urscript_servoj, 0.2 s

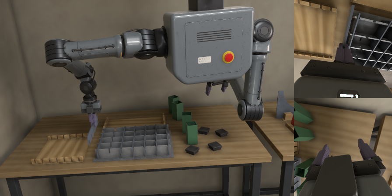R joints -14 -8 4 132 -24 -93 8, 408 -210 169, 43 4 -90, 15 -99 2, 94. L joints 60 96 -90 115 -61 -10 -83, 274 510 127, 0 1 -100, -18 -98 -1, 5. Torso joints 567. Base. Camera -1113 415 742, 93 -13 -34, -17 -98 -8
servoj([-0.2416, -0.1334, 0.0635, 2.3106, -0.4170, -1.6222, 0.1406]) # right
rq_move(0) # right
servoj([1.0482, 1.6734, -1.5716, 2.0143, -1.0701, -0.1771, -1.4534]) # left
rq_move(242) # left
set_torso([0.567])
set_base([0.000, 0.000, 0.0000])

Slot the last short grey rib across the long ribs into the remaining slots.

servoj([-0.2414, -0.1326, 0.0623, 2.3098, -0.4171, -1.6214, 0.1423]) # right
servoj([1.0334, 1.6466, -1.5559, 2.1456, -1.1049, -0.2440, -1.3114]) # left
rq_move(255) # left
set_base([0.000, 0.000, 0.0001])
